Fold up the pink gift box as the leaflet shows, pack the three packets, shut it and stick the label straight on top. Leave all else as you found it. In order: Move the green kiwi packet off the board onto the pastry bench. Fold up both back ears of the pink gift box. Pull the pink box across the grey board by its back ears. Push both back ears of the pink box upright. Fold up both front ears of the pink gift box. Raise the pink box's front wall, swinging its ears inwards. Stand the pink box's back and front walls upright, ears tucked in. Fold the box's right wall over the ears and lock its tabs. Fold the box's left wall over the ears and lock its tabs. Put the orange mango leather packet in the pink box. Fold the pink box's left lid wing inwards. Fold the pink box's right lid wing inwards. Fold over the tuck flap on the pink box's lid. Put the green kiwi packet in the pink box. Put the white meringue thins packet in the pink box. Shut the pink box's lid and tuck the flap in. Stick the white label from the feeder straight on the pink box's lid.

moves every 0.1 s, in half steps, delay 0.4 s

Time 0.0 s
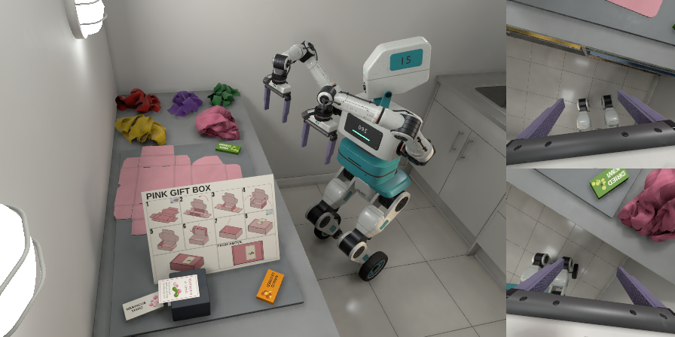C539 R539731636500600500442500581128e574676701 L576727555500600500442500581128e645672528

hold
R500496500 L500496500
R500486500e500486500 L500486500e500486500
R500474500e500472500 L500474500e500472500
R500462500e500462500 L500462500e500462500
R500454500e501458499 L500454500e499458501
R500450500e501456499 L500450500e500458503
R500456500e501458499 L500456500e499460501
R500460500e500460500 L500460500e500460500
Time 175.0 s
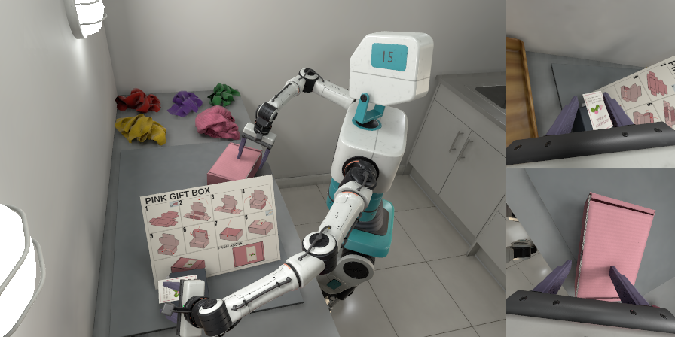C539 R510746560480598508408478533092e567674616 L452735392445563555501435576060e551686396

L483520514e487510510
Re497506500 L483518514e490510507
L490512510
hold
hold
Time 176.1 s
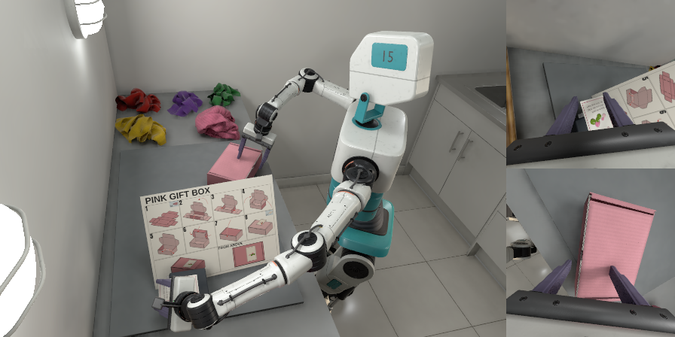C539 R510746560480598508408478533092e567674616 L446743398446564555501435576060e546689400

R500508500 L499502504
R499508499 L499504499
R500508500 L497514503
L499516504
L499512504
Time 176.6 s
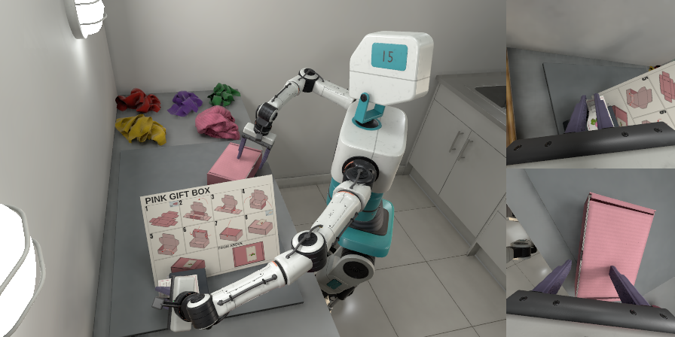C539 R510746560480598508408478534092e567674616 L446742399445564555501435576011e546689399

L499504504
L499492504
L497480506
R499508499 L497462503
L496448501
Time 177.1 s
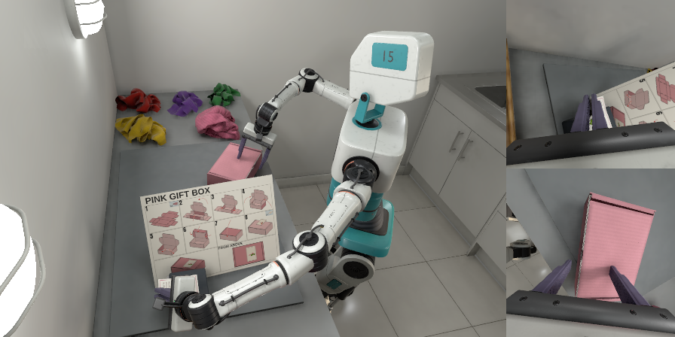C539 R510746560479598508408478533092e567674616 L446741398445563555500434575006e547689399

L497442500
L500442500
L500450500
L499460499
L497474500
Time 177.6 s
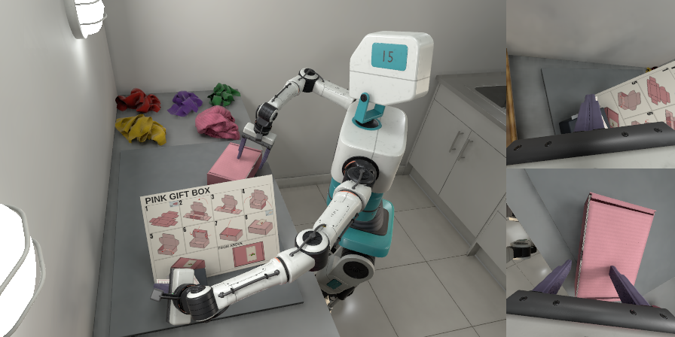C539 R510746560479598508408478533092e567674616 L445733399446564554501436576000e547687399

hold
hold
L499502501
hold
hold
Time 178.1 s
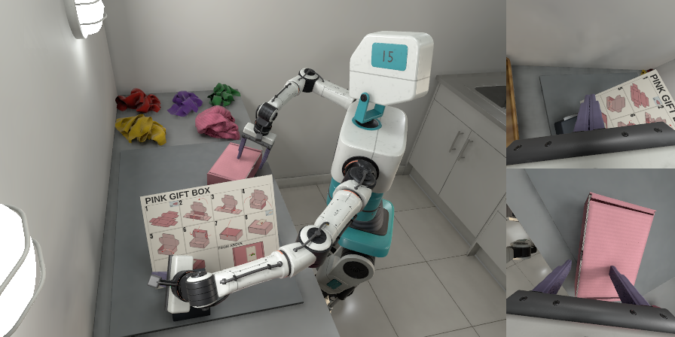C539 R510746560480598508408478533092e567674616 L446720398446564554501436576000e547684399

L499476501494496503500
L501446504490492507500
L506416511486488508500
R499504499 L510398518482484510500
R499486499 L517392534479482513500
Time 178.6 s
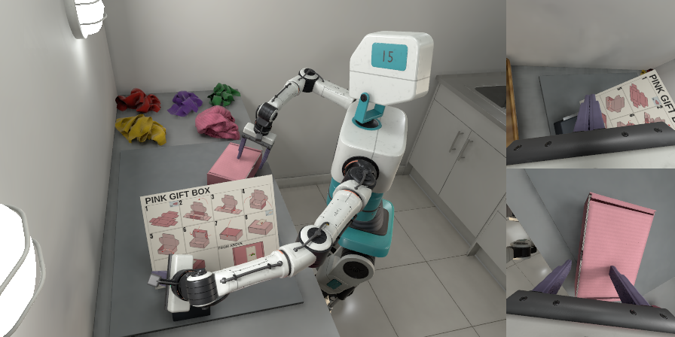C539 R510746560480598508408478533092e567674616 L446720398446564554501436576000e547684399

R500466500497502497500 L526400550479482515500
R504456499489518494500 L533410565480482514500
R511460497479536490500 L539416577479482513500
R511464497475544486500e511492514 L539420580479482513500
R513466496475544486500 L539422577482482513500
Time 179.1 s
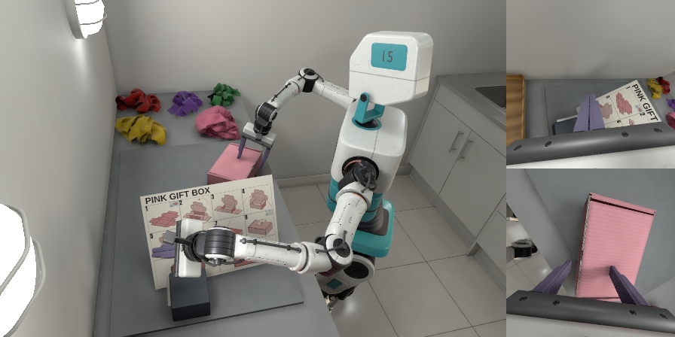C539 R510745560480598508408479533092e567674616 L448697403434566537496448585000e560684392

R511468494476544484500 L540424578480484511500
R510472496476542484460 L540428584479486513500
R507474493476542484460 L536438594479494513500
R506476492476542481460 L533452602479506510500e459454529
R506478492476542481500 L532468612479524507500
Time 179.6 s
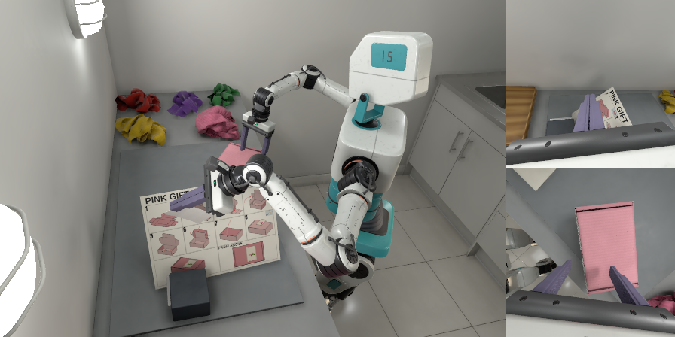C539 R512734559490599494422496562092e569671619 L459674422421561511485464592000e561684391

R506478494476542481460 L529482620477536505500
R503478497476540479472e510508516 L526494626477542503500
R500480497476540479500e508506514 L524500628477544503500
R500482497476540479500e511510517 L524506628479544504500
R499482499476540479500e513514518 L529512626479542504500
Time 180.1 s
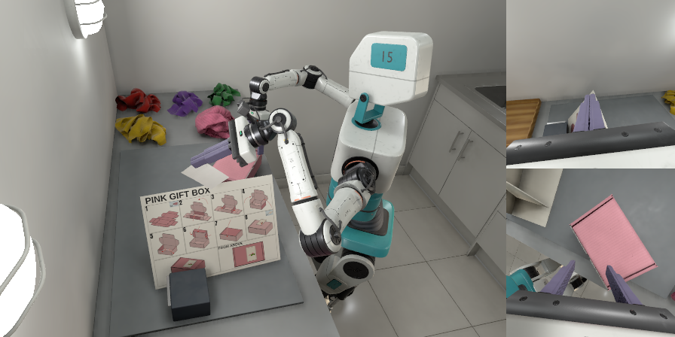C539 R514727557500596473454523586064e572673623 L469658449415552500489483598000e550673398

R496482501476538476500e515514519 L533522625477542505500
R496480501475538474500 L536532619476544504500
R494480503476538473500 L539544613477544503500
R493480504476536473500 L543552609479542504500
R491480508475536474500 L544562605479542504500
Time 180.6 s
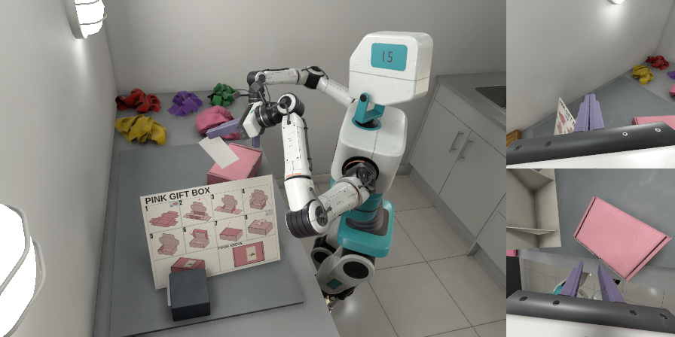C539 R515721556504587452497549587036e575676628 L476658483417551522528505596000e542666407

R490480513475536471500 L544566602479542504500e473496538
R490480515475534471500 L544566599479542504500e471496542
R489478517475532471500 L546566598479542504500e468496551
R487476521473532470500 L546568598479542504500e466500559
R487476524472532469500 L546566598479540504500e465498568
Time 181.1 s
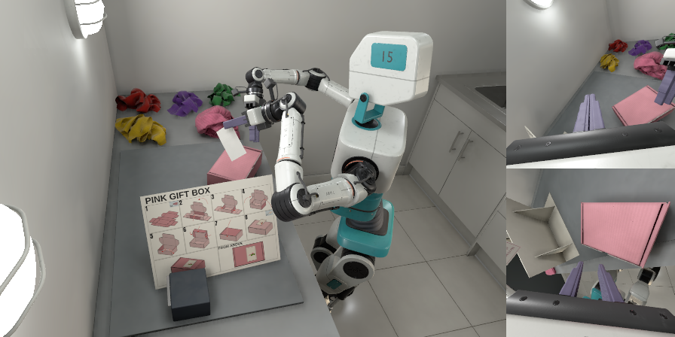C539 R513716558503572431539563567036e579681632 L487671515428555542563526574000e533663417

R486474528471530470500e520530514 L546566598479540504500
R486472528472528471500e518540513 L546564595479540504500
R488480525476522476500e514538509 L538552575483534503500
R490484518483516483500e511526506 L526536553487524501500
R496492507492508491500e507506504 L514518526
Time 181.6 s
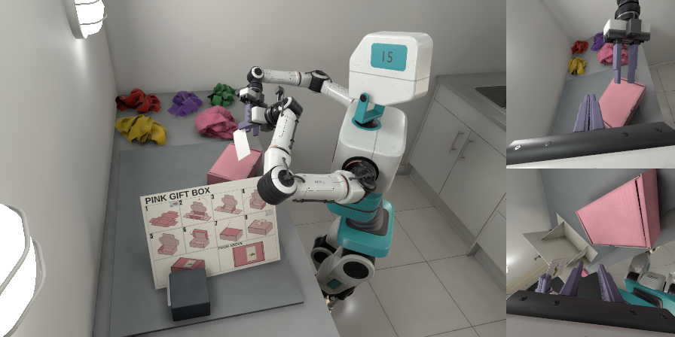C539 R510709563497553415574559534036e584686637 L500690542445563554583541537000e524662433

R500498500497502497500e501500501 L504506507499504501500
hold
hold
hold
L500500500e509480494
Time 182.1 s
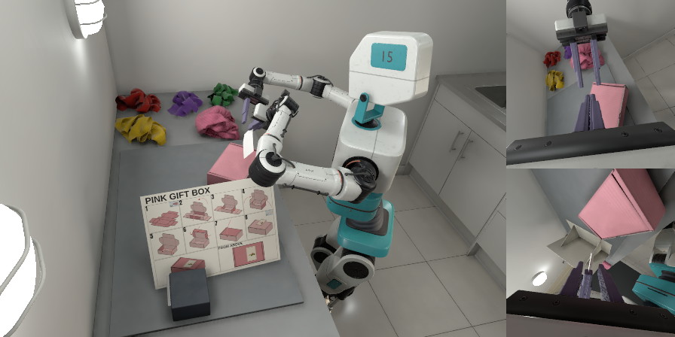C539 R507704569489538408588547509036e588693639 L509702560458570557588546509000e519662449

Le518458493
Le524448493
Le526448495
Le527448496
Le528452497
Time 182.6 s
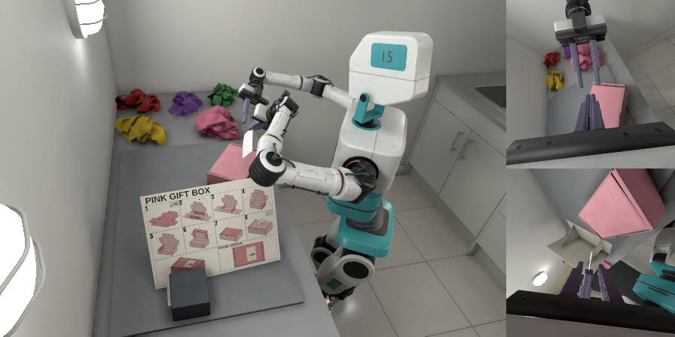C539 R507704569489537408588547508036e588693639 L509702560458570558588547508000e519661448

hold
hold
hold
R499506487
R497510475
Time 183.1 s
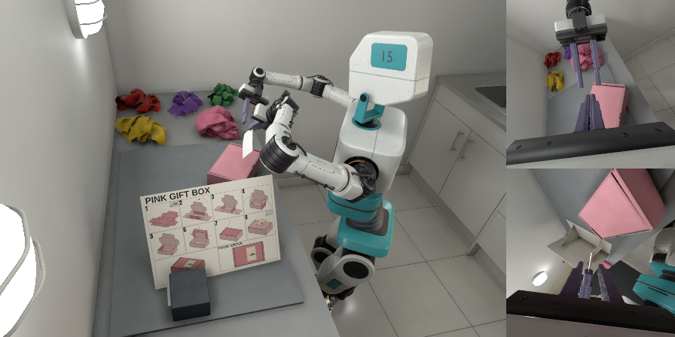C539 R507704569489537408588547508036e588693639 L509702560458570558588547508000e526647447

R496514467
R496514467
R496512467
R496510473500502500464
R497508483
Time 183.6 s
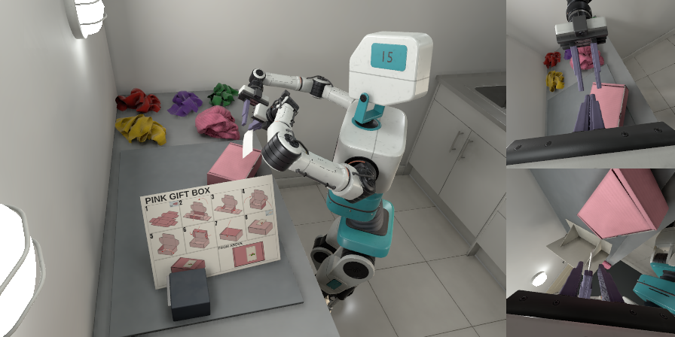C539 R507705566489537408588547509036e587694639 L509702560458570558588547508000e527646447

R500504494500500500500
hold
hold
hold
L497498500500500500530
